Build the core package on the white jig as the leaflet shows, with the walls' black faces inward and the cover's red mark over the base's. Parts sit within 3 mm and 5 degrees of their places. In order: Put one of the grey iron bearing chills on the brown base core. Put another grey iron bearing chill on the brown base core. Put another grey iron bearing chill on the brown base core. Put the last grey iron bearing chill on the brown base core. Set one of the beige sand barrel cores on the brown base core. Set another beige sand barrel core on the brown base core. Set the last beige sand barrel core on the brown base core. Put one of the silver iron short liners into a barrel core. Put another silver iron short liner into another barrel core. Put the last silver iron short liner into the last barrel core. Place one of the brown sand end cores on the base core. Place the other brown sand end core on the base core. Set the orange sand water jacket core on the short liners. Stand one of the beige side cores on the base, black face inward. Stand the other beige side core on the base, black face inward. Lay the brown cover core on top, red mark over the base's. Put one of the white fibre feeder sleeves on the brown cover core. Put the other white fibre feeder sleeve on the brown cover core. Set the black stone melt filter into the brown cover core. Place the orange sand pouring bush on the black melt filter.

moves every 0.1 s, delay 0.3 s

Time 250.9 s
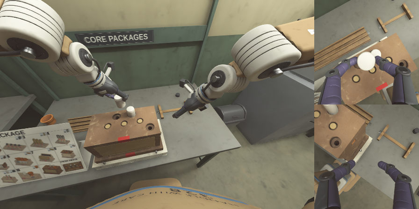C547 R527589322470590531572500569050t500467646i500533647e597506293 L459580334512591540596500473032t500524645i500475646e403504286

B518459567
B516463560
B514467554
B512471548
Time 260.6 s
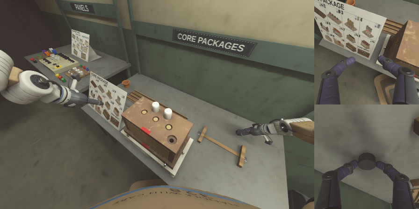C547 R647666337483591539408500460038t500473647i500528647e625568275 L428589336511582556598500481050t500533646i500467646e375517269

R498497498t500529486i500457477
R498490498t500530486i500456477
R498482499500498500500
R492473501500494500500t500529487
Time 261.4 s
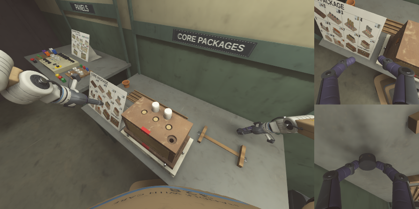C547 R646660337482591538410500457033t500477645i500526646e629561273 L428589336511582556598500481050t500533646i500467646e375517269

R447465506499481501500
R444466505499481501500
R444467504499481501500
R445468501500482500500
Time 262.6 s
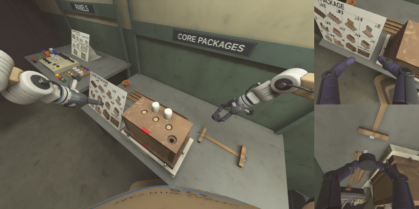C547 R588622340462591517460501408033t500477645i500526646e630538279 L428589336511582556598500481050t500533646i500467646e376517269

R448472478500482500500e478484520
R449472476500482501500e476482519
R451473474499482501500
R451473474499482501500
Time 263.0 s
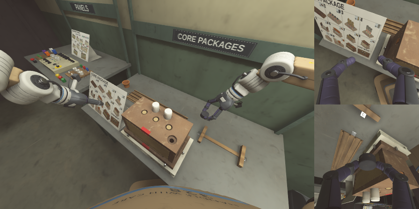C547 R563608333459591505488500401033t500477645i500526646e624533286 L428589336511582556598500481050t500533646i500467646e376517269

R450473473499481500500
R450476473500482500500
R452481474500484501500
R461495478499487501500
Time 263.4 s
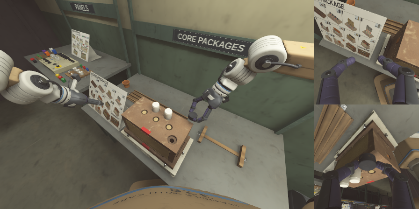C547 R542597323458591494514500401033t500477645i500526646e614526294 L428589336511582556598500481050t500533646i500467646e376517269

R474507485499491500500
R487508491500495501500
hold
hold
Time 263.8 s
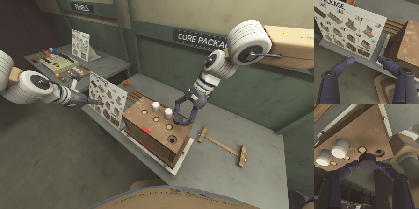C547 R524590314461591486535500406033t500477645i500526646e600521301 L428589336511582556598500481050t500533646i500467646e376517269

R501499499
hold
B500503495
B501507487
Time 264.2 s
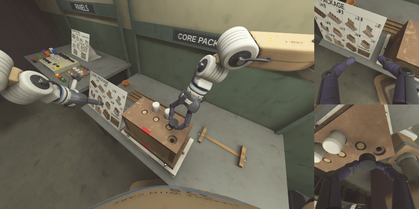C547 R519593311461591483541500409033t500477645i500526646e597523303 L428589336511582556598500481050t500533646i500467646e376517269

B503513477
B504518467
R499499499 B505523459
B506528450
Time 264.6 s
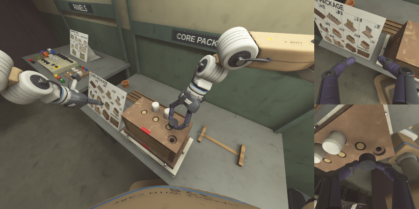C547 R519593311461591483541500409033t500477645i500526646e597523303 L428589336511582556598500481050t500533646i500467646e376517269

B507533441
B508536435
B509540428
B509542425
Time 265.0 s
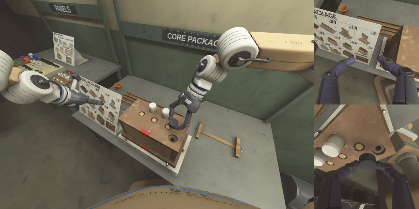C547 R519593311461590483541500409033t500477645i500526646e597523303 L428589336511582556598500481050t500533646i500467646e376517269

B510544420
B511545418
B512548414
B511547416
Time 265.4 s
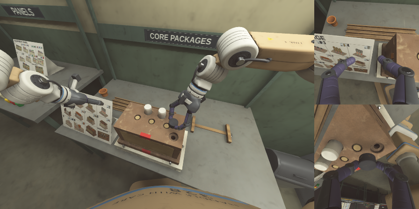C547 R519593311461591483541500409033t500477645i500526646e597523303 L428589336511582556598500481050t500533646i500467646e376517269

B511546417
B511544420
B510544421
B509541426
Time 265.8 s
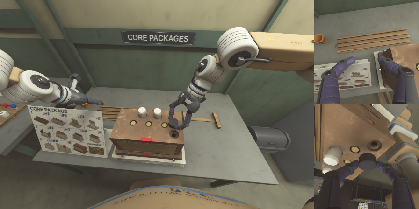C547 R519593311461591483541500409033t500477645i500526646e597523303 L428589336511582556598500481050t500533646i500467646e376517269

B509538432
B508534439
B507530446
B505525454
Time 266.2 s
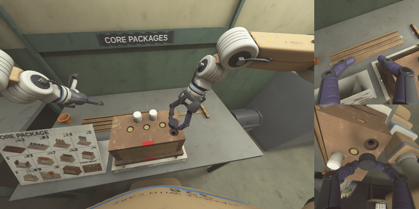C547 R519593311461591483541500409033t500477645i500526646e597523303 L428589336511582556598500481050t500533646i500467646e376517269

B504521463
B503515473
B502510482
B501505492
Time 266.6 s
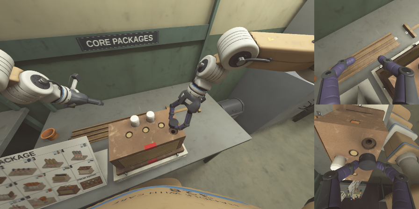C547 R519593311461591483541500409033t500477645i500526646e598523303 L428589336511582556598500481050t500533646i500467646e377517269

hold
hold
hold
R502509500
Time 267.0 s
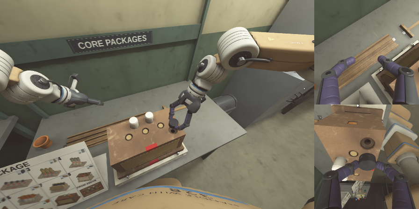C547 R519593311461591483541500409033t500477645i500526646e598523303 L428589336511582556598500481050t500533646i500467646e377517269

R503520500
R504524501499500499500
R504521501
R502515500
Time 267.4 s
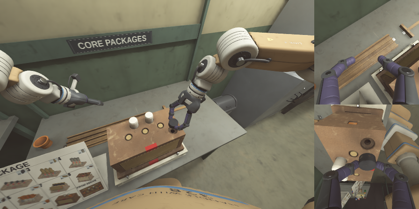C547 R519594311461591483541500409033t500477645i500526646e597524303 L428589336511582556598500481050t500533646i500467646e376517269

R502511499
R501509499
R501508499
R501504499
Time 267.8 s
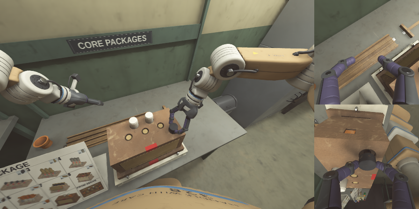C547 R520603312462591482541499409033t500477645i500526646e597529304 L428589336511582556598500481050t500533646i500467646e376517269

hold
Rt500528488i500456476
hold
Rt500521492i500465485 L499500499500499500500t500506500i500494501
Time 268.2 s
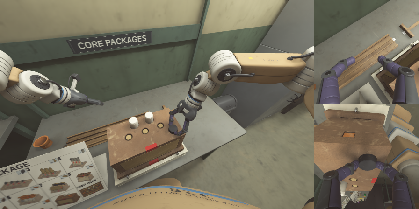C547 R520607312462591482541499409033t500477645i500526646e597531304 L428589336511582556598500481050t500533646i500467646e376517269

R501501499t500508498i500487497 L489505497499496500500t500518500i500482501
Rt500499500i500501500 L476513494499492500500t500520500i500480500
Rt500497500i500503500 L462520492499488500500
R501502498t500495500i500505500 L454525490498485501500
Rt500491500i500507500 L448528489497483501500
Rt500489501i500508501 L447529489497483500500
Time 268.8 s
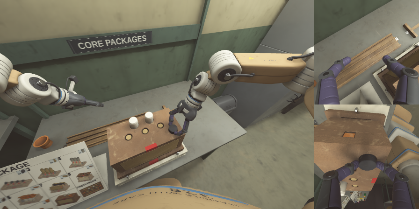C547 R520607312462591482541499409034t500476645i500527647e597531304 L424591335509583556599500484071t500544647i500457647e374519267

Rt500489501i500509501 L447529489498483500500t500501500e487517480
R502499499t500490501i500509501 L447529489498482500500e490514482
R505490500t500491501i500508501 L446529489498482500500e492513485
R511480503t500494501i500506501 L448528490498483500500
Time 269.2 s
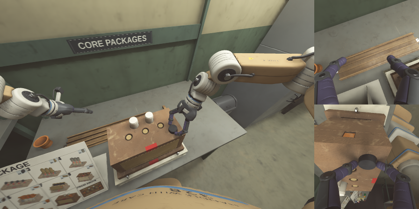C547 R521607312462591482541499409042t500471645i500529646e597531304 L402604331495585553600500509091t500554646i500446646e367528259

R525477508t500502500i500496499 L447529489498483500500
R539479513t500515498i500480496 L447529488498482499500
R549481516t500505500i500495500 L447528489498482499500
R551481518t500506499i500492499 L446528489498482499500
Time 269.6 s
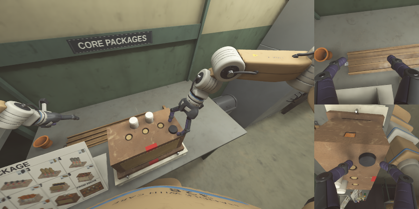C547 R523603313462591482541499409061t500461646i500538647e599529303 L379617327483587547594500534092t500555646i500446646e363533252

R550482517t500496501i500507502 L446529490498483499500
R547483516e512482487 L447529490498483499500
R539485513e507480489 L449528490499483499500
R530488510e502483493 L452525491499484499500
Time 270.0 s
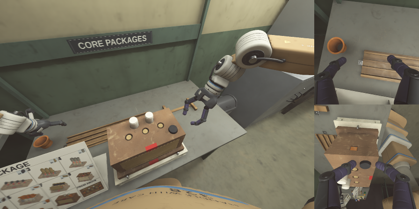C547 R540595320462591482540500409043t500469645i500528646e609524297 L355630323474589538582500557092t500555646i500446646e362539250

R518493505e499490497 L458522492499488499500
L468516494500492500500
L484508497
L496501499
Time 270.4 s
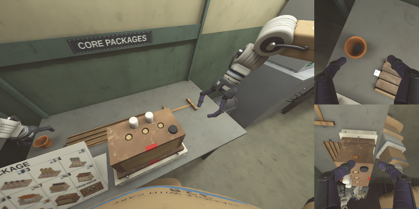C547 R557589325461590482541499409050t500466646i500532647e614518292 L333643319468590528567500575092t500555646i500446646e365545256

hold
L502498500500499500500
L502498500
R501499499 L502498499500500500500
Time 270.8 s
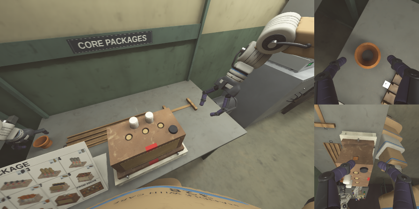C547 R558589326462591482541499409050t500466646i500533647e614516291 L324647317466591526561500579092t500555646i500446646e367549259

hold
hold
hold
R502499498 L502498500
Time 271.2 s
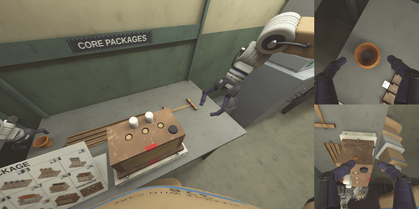C547 R558589326462591482541499409050t500466646i500533647e614516291 L324647317466591525560500580092t500555646i500446646e367549259

R504500498 L503498500
R504500498
hold
R501499498 L501497499
hold
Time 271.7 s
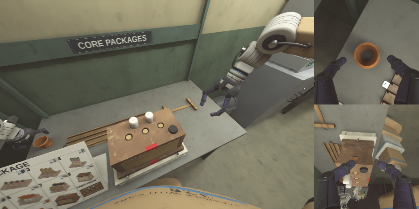C547 R559589326462591482541499409050t500466646i500533647e614516291 L324648317466591525561500579092t500555646i500446646e367549260

L501499499
L500507500
L498516502
L497521503
L497519502t500496499i500504500
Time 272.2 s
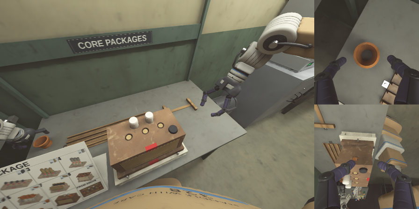C547 R559589326462591482541499409050t500466646i500533647e615517291 L324647318466591525561500580092t500555646i500446646e367549260

L497515501t500495500i500506500
L498511500t500495500
L500506500i500506500
Li500506500
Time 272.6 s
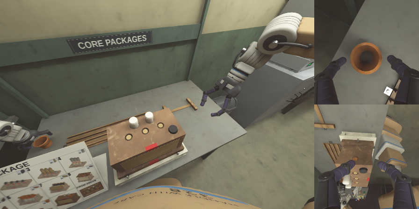C547 R559589326462591482541499409050t500466646i500533647e615517291 L323655319467591525561500580092t500555646i500446646e372557264

Lt500499500i500505500
L502498498t500497500i500505500
Lt500496500i500505500
Li500505500
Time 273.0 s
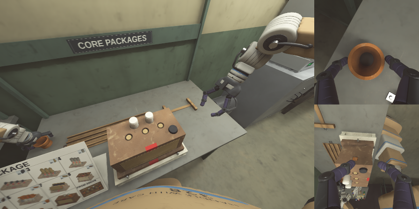C547 R559589326462591482541499409050t500466646i500533647e615517291 L322660320466591525561500580079t500549646i500454646e375562267

Lt500497500i500505500
Lt500497500i500499500
Lt500496500
Lt500495500i500498500
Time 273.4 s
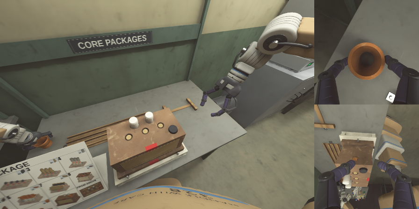C547 R559589326462591482541499409050t500466646i500533647e615517291 L322660319466591526561500580070t500546646i500459646e375562266

Lt500497500i500507500
Lt500485498i500525496
Lt500474494i500541488
Lt500469491i500545483
L501491499t500467491i500547482
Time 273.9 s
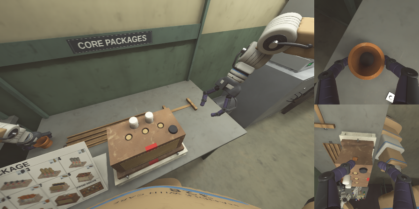C547 R559589326462591482541499409050t500466646i500533647e615517291 L322660319466591525561500580066t500541646i500459646e375562266

L502483499500502500500
L504472498500505500500t500469491i500548481
L508463498500508500500
L518455497500511500500e478465472
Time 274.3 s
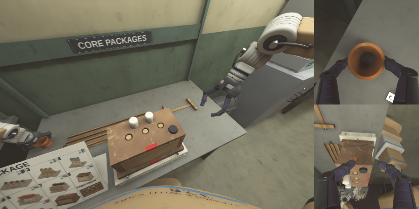C547 R559589326462591482541499409050t500466646i500533647e615517291 L322660319466591525561500580060t500538645i500462646e375561266

L529450497500514499500e479469467
L540452498500516499500e484474467
L548460498500516499500e489481472
L555466498500517500500e493487479
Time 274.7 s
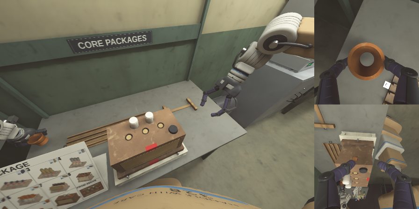C547 R559589326462591482541499409050t500466646i500533647e615517291 L324648319468590528567501574060t500538645i500462646e366548258

L558472497500517500500
L560475497500517499500
L559476497499516499500
L560476497499516499500
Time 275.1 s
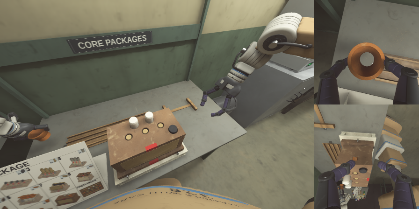C547 R559589326462591482541499409050t500466646i500533647e615517291 L344629318476590536583500555060t500538645i500462646e361540244

L559476498499516499500
L560476498500516499500
L559477497500516500500
L560477497499516500500e509484527
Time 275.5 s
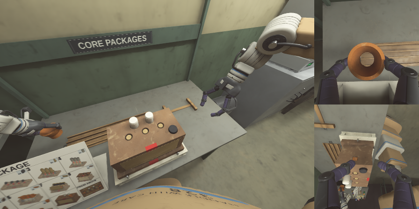C547 R559589326462591482541499409050t500466646i500533647e614517291 L368620317485590540594500535060t500538645i500462646e360537242

L560476497499516499500e513479532
L560476498499516499500e515479533
L560476497499517499500e519477534
L559477497499517500500
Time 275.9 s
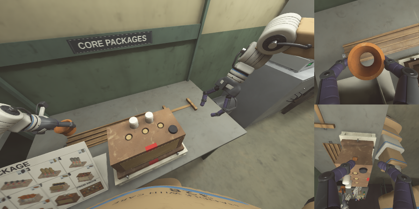C547 R559589326462591482541499409050t500466646i500533647e614517291 L393611316494590543599501512060t500538645i500462646e362533248

L558477496500516500500
L560476497500516499500
L560476497499516499500
L560476497499517500500
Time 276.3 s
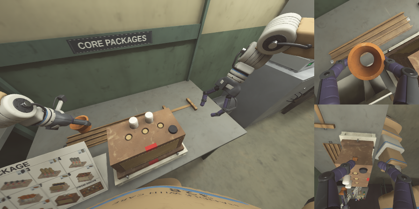C547 R559589326462591482541499409050t500466646i500533647e614517291 L417601316504591542599501489060t500538645i500462646e369524262

L559477497500517500500e537478526
L557477497500516499500e537479520
L558476496500516499500e539480518
L558476497500516499500e539483516
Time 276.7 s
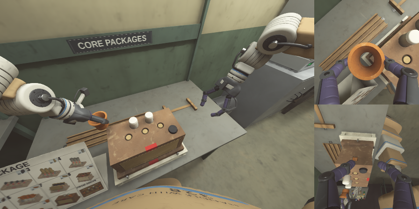C547 R559589326462591482541499409050t500466646i500533647e614517291 L439593315513591540595500469060t500538645i500462646e383514275

L557477497500516499500
L558476497500516499500
L558477497500516499500
L557479497500516499500
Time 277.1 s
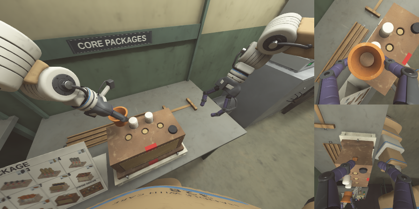C547 R559589326462591482541499409050t500466646i500533647e614517291 L466583313522591536584501446060t500538645i500462646e399505283

L558481497501517499500
L557492498501516499500
L556505498500516499500
L545524498500515500500
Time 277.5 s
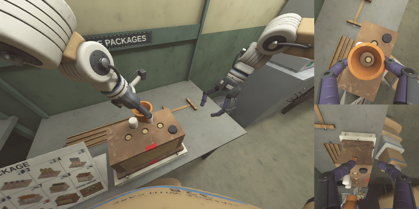C547 R559589326462591482541499409050t500466646i500533647e614517291 L491574312530591529569500428060t500538645i500462646e417500287

L533539498501515499500
L518543499501512499500
L507540499501509499500
L500526498
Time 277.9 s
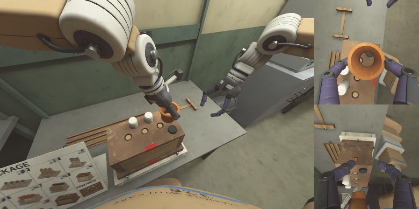C547 R559589326462591482541499409050t500466646i500533647e613517291 L514577312535591520550500414060t500538645i500462646e436503290

L498510498
L498501498500500499500
hold
L498499499
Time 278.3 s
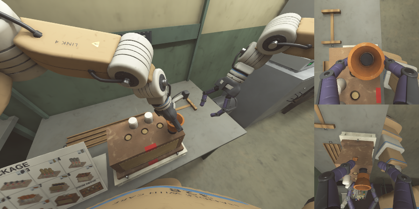C547 R559589326462591482541499409050t500466646i500533647e613517291 L520592311538591516538500408060t500538645i500462646e440513294

L498503499501500500500
L497509498503500500500
L498510497
L498509498
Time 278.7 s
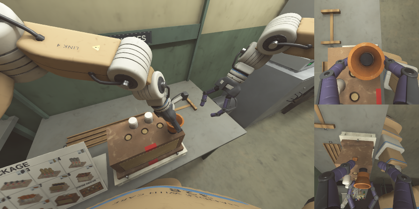C547 R559589326462591482541499409050t500466646i500533647e614517291 L519593311539591516538500408060t500538645i500462646e440514294

L498507499e503502500
L499506499e503502500
L499503498
hold
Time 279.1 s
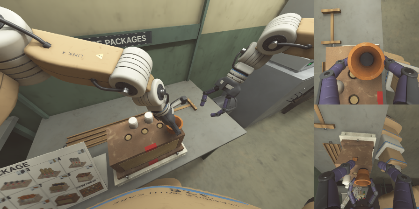C547 R559589326462591482541499409050t500466646i500533647e614517291 L519597311539590518538502408060t500538645i500462646e440516295

hold
L499500499t500482497i500531492
Lt500497500i500506500
Lt500502500i500498500
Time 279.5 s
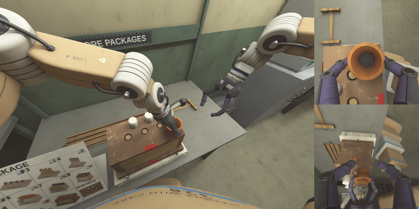C547 R559589326462591482541499409050t500466646i500533647e613517291 L519599311539590518538502408060t500538645i500462646e440516295

Lt500503500i500496500
Lt500507500i500493500
Lt500514500i500487500
Lt500512500i500490500
